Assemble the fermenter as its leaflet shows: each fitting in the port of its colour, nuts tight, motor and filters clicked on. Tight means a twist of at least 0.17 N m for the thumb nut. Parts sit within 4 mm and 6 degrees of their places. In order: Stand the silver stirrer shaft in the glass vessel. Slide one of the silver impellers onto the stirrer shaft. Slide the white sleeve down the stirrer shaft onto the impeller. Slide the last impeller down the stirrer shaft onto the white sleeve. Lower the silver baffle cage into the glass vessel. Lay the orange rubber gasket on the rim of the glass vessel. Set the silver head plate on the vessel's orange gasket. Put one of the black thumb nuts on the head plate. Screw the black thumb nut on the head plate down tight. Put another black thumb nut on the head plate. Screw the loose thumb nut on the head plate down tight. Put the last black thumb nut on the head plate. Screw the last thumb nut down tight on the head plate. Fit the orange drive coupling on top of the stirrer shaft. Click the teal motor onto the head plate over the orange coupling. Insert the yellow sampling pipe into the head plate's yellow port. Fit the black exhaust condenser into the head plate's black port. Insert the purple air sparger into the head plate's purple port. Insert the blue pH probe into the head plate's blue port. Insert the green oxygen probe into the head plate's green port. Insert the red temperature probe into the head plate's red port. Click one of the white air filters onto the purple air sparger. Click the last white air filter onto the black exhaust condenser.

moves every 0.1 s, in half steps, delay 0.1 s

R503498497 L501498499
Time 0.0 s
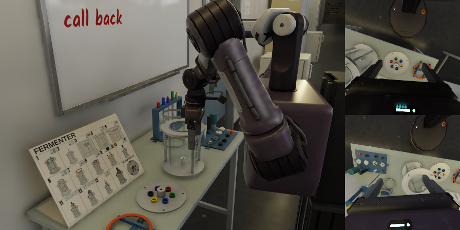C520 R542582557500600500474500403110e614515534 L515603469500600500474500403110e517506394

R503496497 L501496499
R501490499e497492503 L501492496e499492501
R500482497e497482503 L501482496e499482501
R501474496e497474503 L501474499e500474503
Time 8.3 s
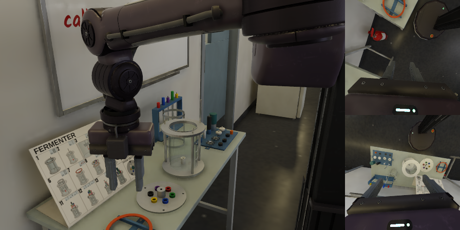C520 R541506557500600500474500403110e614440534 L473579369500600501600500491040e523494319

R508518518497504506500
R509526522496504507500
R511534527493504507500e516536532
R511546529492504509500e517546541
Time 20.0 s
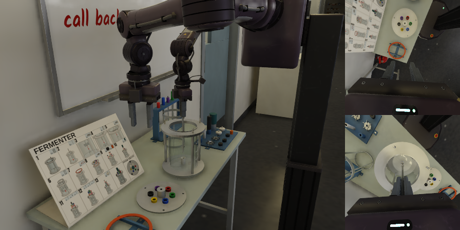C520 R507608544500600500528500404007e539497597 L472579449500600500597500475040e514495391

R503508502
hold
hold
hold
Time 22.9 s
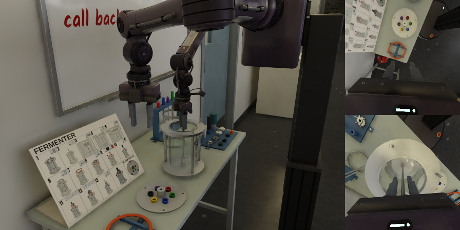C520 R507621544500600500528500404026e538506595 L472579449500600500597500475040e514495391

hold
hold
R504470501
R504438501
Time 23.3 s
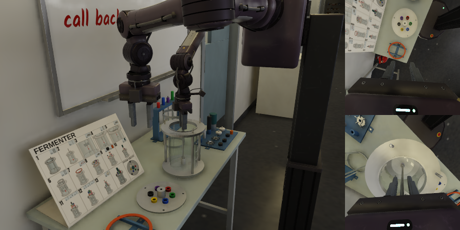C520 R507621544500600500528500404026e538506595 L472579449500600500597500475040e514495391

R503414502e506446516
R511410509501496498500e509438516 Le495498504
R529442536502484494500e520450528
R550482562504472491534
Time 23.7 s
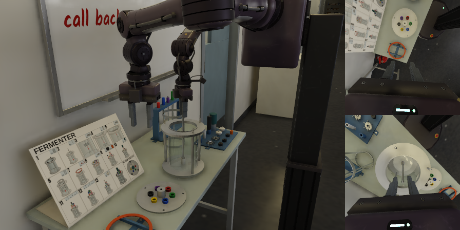C520 R508605545500600500529500404026e540495599 L472579449500600500597500475040e514495391

R557506572504466491500
R557518570504466491500
R555528566506466492500e528518531
R554536560506466492500e529536532
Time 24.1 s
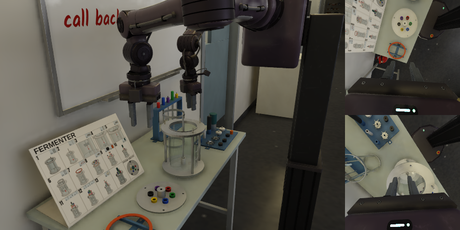C520 R519604559506600504551500414033e547491607 L472579449500600500597500475040e514495391

R551544556507466493500e532554531 Le494496506
R547550556507468493500e529556522
R545556555508468491500e518544512
R542560552509466494500e519544511
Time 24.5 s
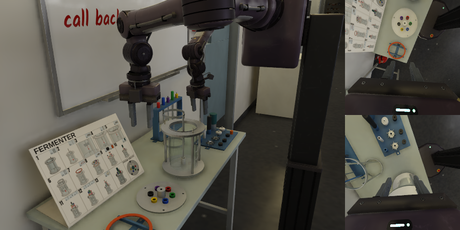C520 R530614572511599511572500430060e554501614 L472579449500600500597500475040e514495391

R540566548508466496500e530560513
R536568546508466496500e532562510
R535572548511466495500e527558503
R533574548511466498500e528554502
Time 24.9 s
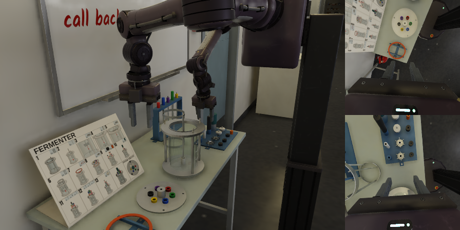C520 R538629583512597520587499451060e560513617 L472579449500600500597500475040e514495391

R530576549509466497500e532556500
R527576549509466497500e531552497
R524576547510468499500e529546496
R520574542509470501500e527544492
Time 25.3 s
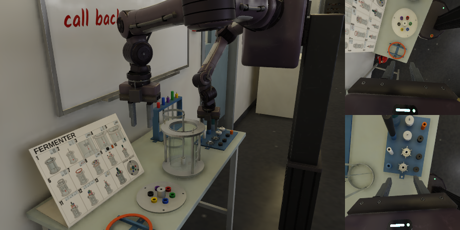C520 R544646594508595530597499475060e567525616 L472579449500600500597500475040e514495391

R513560531506478502500e521538490
R509542518504488501500e509526489
R504520508502494501500
R502506501
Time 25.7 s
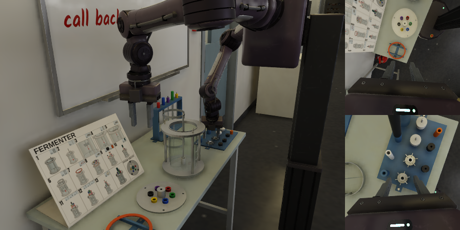C520 R548659601503593536600500492060e571533614 L473579449500600500597500475040e514495391

hold
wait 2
R502498501
hold
hold
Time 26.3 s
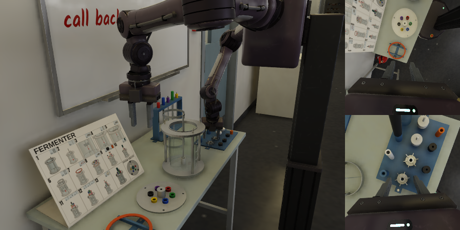C520 R547660601502593536600500493060e571533614 L472579449500600500597500475040e514495391

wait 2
R500512500500492500500e505510496
R500526500500484500500e509518494
R503534499500486500500
R503534499
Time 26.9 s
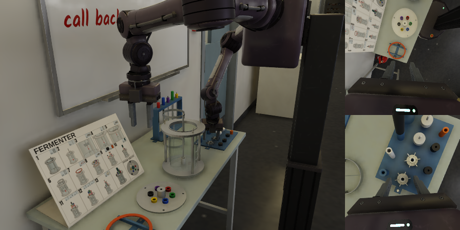C520 R547663601500593536600500499060e572535614 L472579449500600500597500475040e514495391

R500522500499498502500
hold
hold
R502498501500500500460
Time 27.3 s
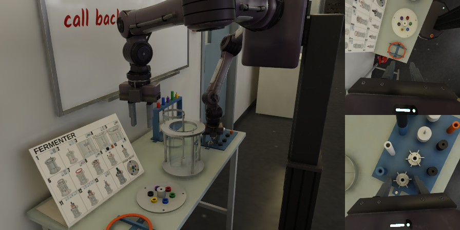C520 R547668601499593536600500502060e572538611 L472579449500600500597500475040e514495391

R502498501500500500460
R503500499500500500460
hold
R502498501500500500460
R502498501500500500490
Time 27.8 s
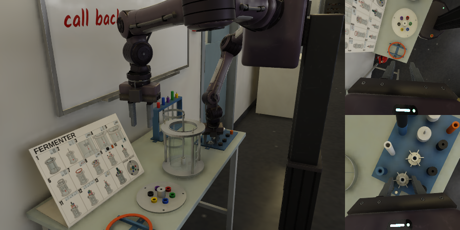C520 R547668601499593536600500502049e572538611 L472579449500600500597500475040e514495391

R502500501500500500490
R503500499500500500490
hold
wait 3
R501470498500498500500
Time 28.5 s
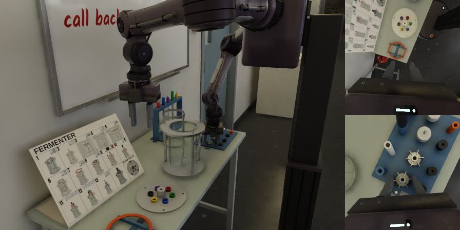C520 R547668601499593536600500502049e572538611 L472579449500600500597500475040e514495391

R497440493500496500500
R492420483499488502500
R488410471500480500500
R482408462500474500500e492454519
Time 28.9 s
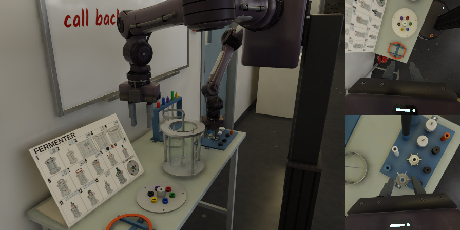C520 R546654598496593535600500509049e574532617 L472579449500600500597500475040e514495391

R479412457500470500500
R475414454501468498500
R474416453501466498500
R469418453500464500500
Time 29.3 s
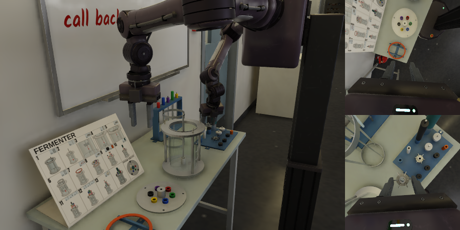C520 R540635588489593534595500532049e572522620 L472579449500600500597500475040e514495391

R467422452500464500500
R467426452502466501500e462470489
R466432451502466501500
R461436450500466500500
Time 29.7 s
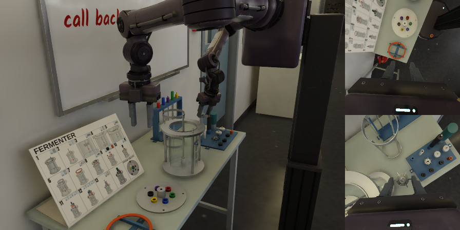C520 R533618578479593530583500556049e567516620 L472579449500600500597500475040e514495391

R458440448500466500500
R457448445500466500500
R457454442500466500500e448462470
R455462438500464500500e443454459
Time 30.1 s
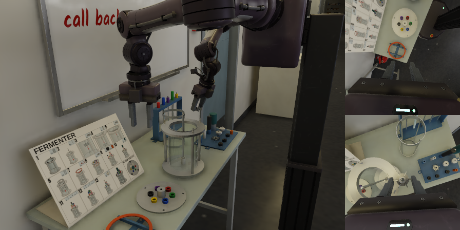C520 R523605566473593523565500576049e558510616 L472579449500600500597500475040e514495391

R452470434500464500500e451468458
R454476433500468500500
R457480435499470502500
R467490449499476502500
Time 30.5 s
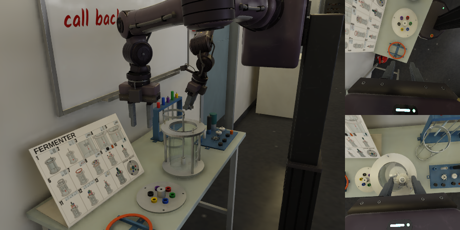C520 R512599551468593516543499590049e547503607 L472579449500600500597500475040e514495391

R478498464499484502500
R492500483
R501500496498498499500
hold
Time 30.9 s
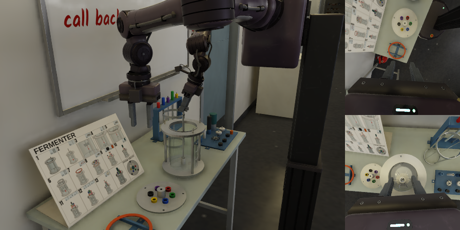C520 R507599544466593512534500594049e543503602 L472579449500600500597500475040e514495391

R503498502
hold
hold
hold
hold
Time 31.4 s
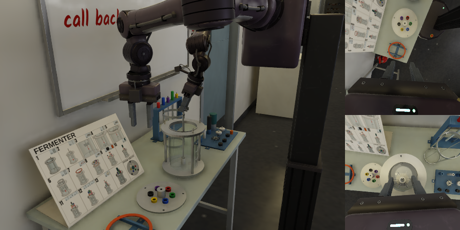C520 R507599544466593512534500594049e543503602 L472579449500600500597500475040e514495391

R502512501502500501500
R502526501
R502532501
R503538502
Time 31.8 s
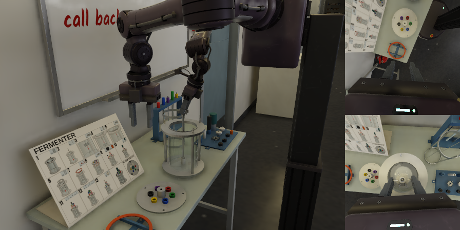C520 R507603544466593513534499594049e542505602 L472579449500600500597500475040e514495391

R504552501
R504564501499500502500
R503570499e499534487
R503572502e498532484
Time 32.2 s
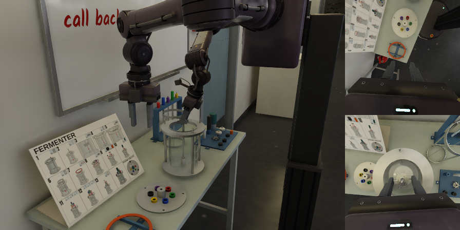C520 R507615544466593513534500594049e543512600 L472579449500600500597500475040e514495391

R503570502e499534483
R503568499
R503558499
R504542501
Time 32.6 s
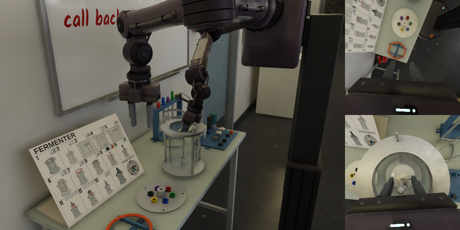C520 R507631544466593513534500594049e542519597 L472579449500600500597500475040e514495391

R503522502
hold
hold
hold
hold
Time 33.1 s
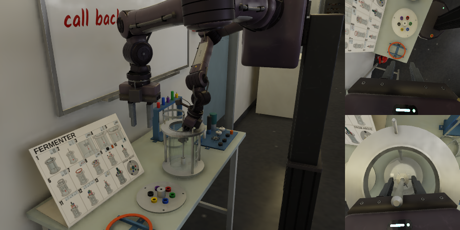C520 R507636544466593512534500594049e543523595 L472579449500600500597500475040e514495391

R502498501500500500510
R502500501500500500508
hold
R504498501
hold
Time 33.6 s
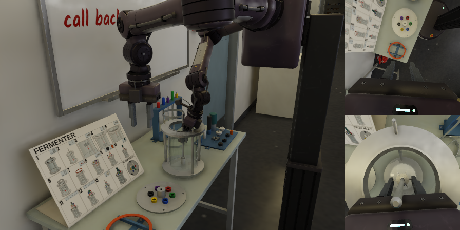C520 R507636544466593512534500594053e543523595 L472579449500600500597500475040e514495391

hold
hold
hold
hold
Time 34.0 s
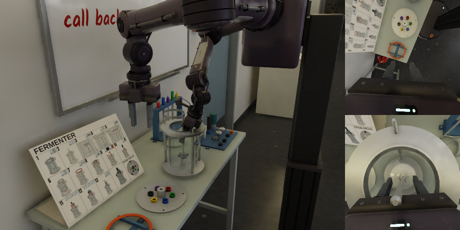C520 R507636544466593512534500594057e543523595 L472579449500600500597500475040e514495391

hold
R503474499
R503446499
R502424501
R502412501e496454517
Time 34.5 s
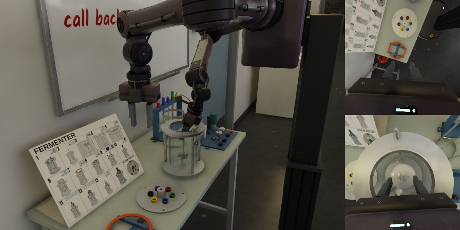C520 R507630544466593512534500594057e543520597 L472579449500600500597500475040e514495391

R503402502e497450515
R502400504e501450517
R502414526500502500500e512448525
R503438550500504500500e527452539
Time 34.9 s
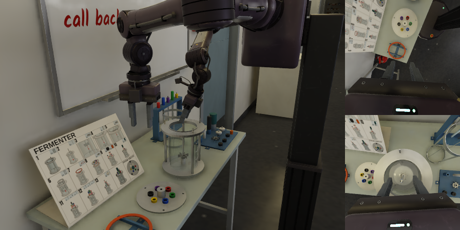C520 R507609544466593512534500594057e543509602 L472579449500600500597500475040e514495391

R504474577500504500500e549470557
R507508597500504500473
R514526601500506500500
R520532600500506500500
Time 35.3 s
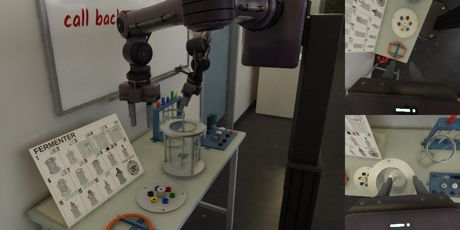C520 R508602560466593513536500593057e554502614 L472579449500600500597500475040e514495391

R526540594500504500500
R529544589500504500500
R534548583500504500500e574520530
R537554581500504500500e580532527
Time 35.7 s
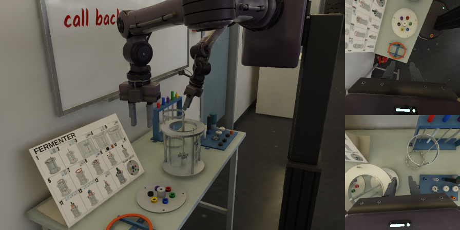C520 R512611581467593514540500592030e570503624 L472579449500600500597500475040e514495391

R543558579500504500500e578532521
R544560575499504502500e569530512
R545564569501504503500e556528506
R547566566502504501500e542526502
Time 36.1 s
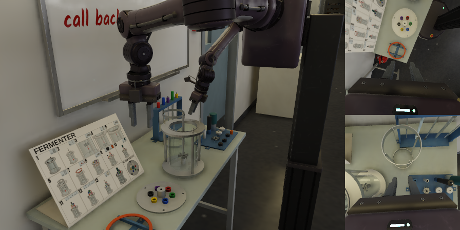C520 R521624598468593515543500590030e587510629 L472579449500600500597500475040e514495391

R551566561500504500500e536528497
R553568557500504500500e529528496
R554566553500504500500
R553560547499504502500
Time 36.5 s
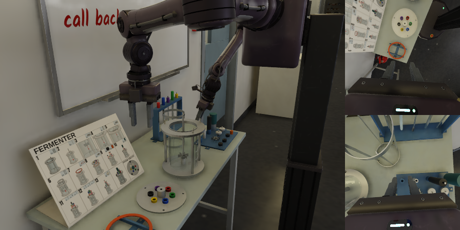C520 R532640613468593517546500589030e596516629 L472579449500600500597500475040e514495391

R541546535e516524494
R530532523500502500500e513522494
R515516510
hold
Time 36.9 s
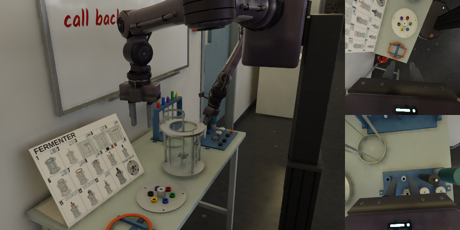C520 R541651621469593517548500588030e599520627 L473579449500600500597500475040e514495391

R501498498
hold
hold
hold
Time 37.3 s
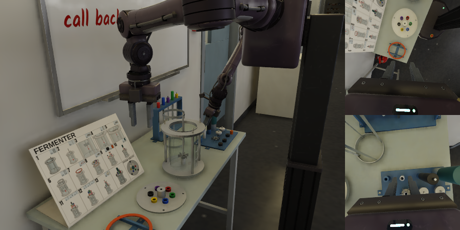C520 R541651621469593517548500588030e600521627 L472579449500600500597500475040e514495391

R501498498
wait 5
R499522497
R498544496
R499546497
